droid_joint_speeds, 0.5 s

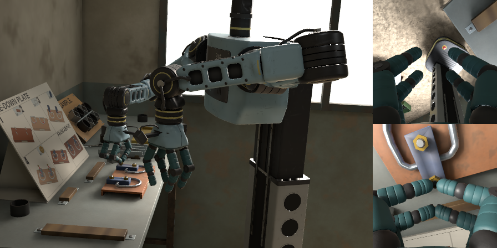R joints 35 51 -57 121 57 -94 7, 376 -187 35, 0 0 -100, 63 78 0, 3, tips 19 -9 109, 19 10 109, -19 6 107, -19 -6 107. L joints 3 105 -9 132 98 -76 158, 341 336 171, -1 1 -100, 47 -88 -1, 33, tips 19 25 131, 19 -25 131, -19 -25 131, -19 25 131. Torso joints 755. Base. Camera 591 1291 546, -28 -93 -24, -96 28 4

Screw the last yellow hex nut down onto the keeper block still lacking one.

[-0.39, -0.07, 0.35, 0.14, -0.17, -0.16, 2.17, 1.00, 0.000, 0.000, 0.000, 0.000, 0.000, 0.000, 0.000, 0.000, 0.000, 0.000, 0.000, 0.000, -0.01, 0.00, 0.01, 0.00, 0.00, 0.00, 0.00, 0.70, 0.000, 0.000, 0.000, 0.000, 0.000, 0.000, 0.000, 0.000, 0.000, 0.000, 0.000, 0.000, 0.000, 0.000, 0.000, 0.000]
